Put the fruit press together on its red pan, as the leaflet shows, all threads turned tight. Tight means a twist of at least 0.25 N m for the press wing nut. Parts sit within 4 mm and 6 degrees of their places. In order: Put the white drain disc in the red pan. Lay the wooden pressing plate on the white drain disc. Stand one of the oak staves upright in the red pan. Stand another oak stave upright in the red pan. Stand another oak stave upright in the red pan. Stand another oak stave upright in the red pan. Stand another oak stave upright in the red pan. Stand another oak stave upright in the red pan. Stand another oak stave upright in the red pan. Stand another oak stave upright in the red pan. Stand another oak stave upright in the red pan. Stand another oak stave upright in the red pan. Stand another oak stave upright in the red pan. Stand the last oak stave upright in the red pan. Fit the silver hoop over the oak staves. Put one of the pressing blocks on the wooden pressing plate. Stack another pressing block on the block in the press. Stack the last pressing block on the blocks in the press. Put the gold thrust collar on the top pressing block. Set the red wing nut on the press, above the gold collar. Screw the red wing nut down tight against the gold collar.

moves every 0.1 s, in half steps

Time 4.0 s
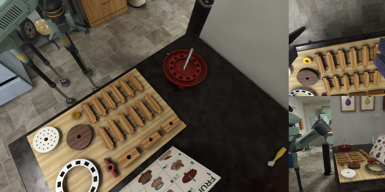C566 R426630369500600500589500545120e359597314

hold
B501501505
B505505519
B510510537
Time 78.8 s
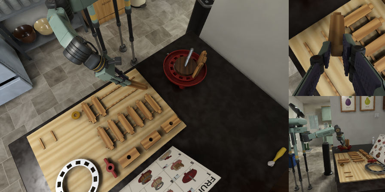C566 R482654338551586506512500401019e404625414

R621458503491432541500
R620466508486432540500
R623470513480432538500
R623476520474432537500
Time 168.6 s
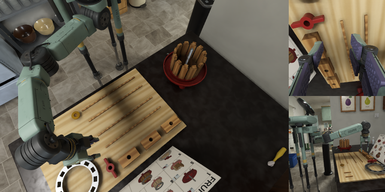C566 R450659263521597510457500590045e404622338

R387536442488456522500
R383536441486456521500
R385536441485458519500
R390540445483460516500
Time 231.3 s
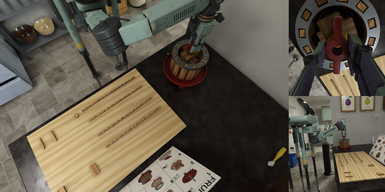C566 R558640377502600501525500403034e474597345

R499506502500612500500e500500500
R499506502500614500500e502500501
R499506502500612500500e502502501
R500506500502610501500e504508499
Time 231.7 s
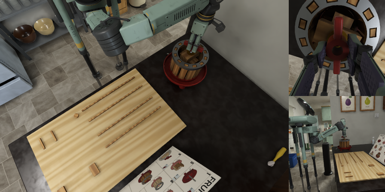C566 R559640377502600499441500419034e475598345

R500506500502608501500
R500506500502610501500e504506499
R500506500500612500500e504502499
R500506500500612500500e502498501
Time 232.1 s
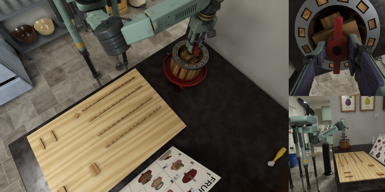C566 R559640377501600498402500482034e476597345

R500506500500612500500e502500501
R500506500502608501500
R500506500502590501500
R500506500500566500500
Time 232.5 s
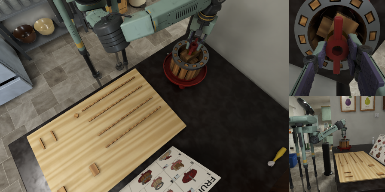C566 R559640377499600498413500549034e476595346

R499506502500538500500
hold
R499506502500504500500
hold
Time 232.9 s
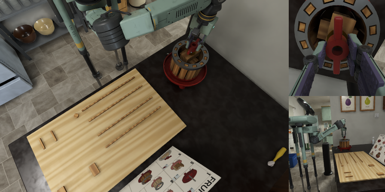C566 R559640377499600498418500558034e475594347

hold
R499508502500500500540
R499508502500500500540
R499508502500500500540
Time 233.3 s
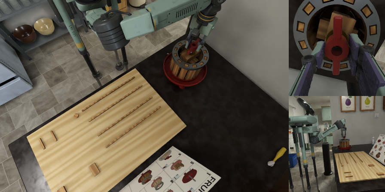C566 R559641377499600498418500558038e476594347

R501502498500500500540
R499500498500500500535
R500500500
hold
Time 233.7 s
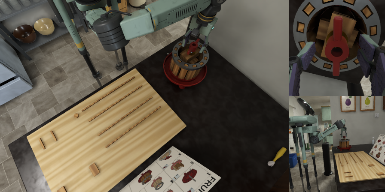C566 R559642377499600498418500558071e475594347

hold
R498498499501500502500
R490496497512498511500
R483492494523494524500e522530495
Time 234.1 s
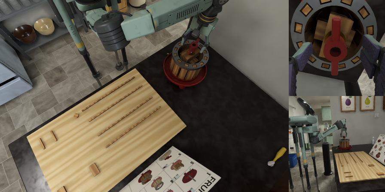C566 R557641376494600503418494557080e476594347

R475488483527488532500
R467488475523482533500
R451492475511474521500
R434496485504466509500
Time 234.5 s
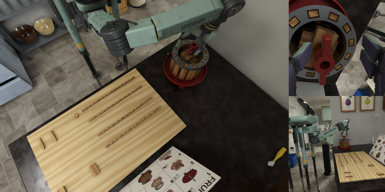C566 R550639372475596513414472542080e479599346

R433500503499464502500
R439500521499464502500
R458500541499464502500
R478500552500464500500
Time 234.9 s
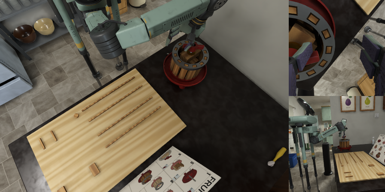C566 R539639377473596506406472519080e472599343

R505502553500464500500
R529502547500464500500
R550502531501464502500
R561502512501464502500
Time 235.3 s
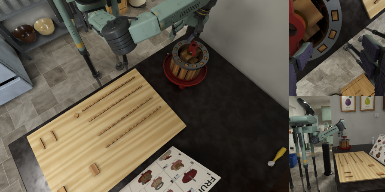C566 R545639385471596499404471495080e481599347

R568504487500464500500e554500533
R565504465501464498500e538490530
R552502443501464498500e520490520
R535500429499464498500e504494507
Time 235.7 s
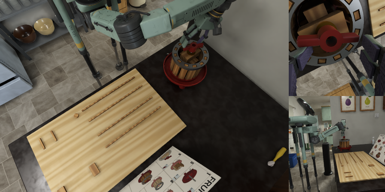C566 R557639377472596492409471470080e490598353

R512500421499464498500e486496492
R491500423499466498500
R470502432498466499500
R453502449498464499500
